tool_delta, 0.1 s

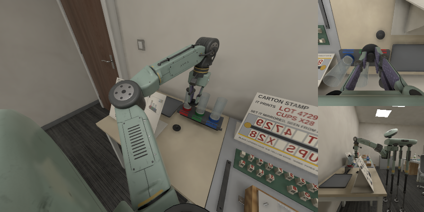R 187 321 471, 0 100 -1, -81 1 58, 20. Base. Head 36 38. Camera 572, 0 62 79, 100 0 0

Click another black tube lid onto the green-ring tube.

R469488466499499500492 B500500500
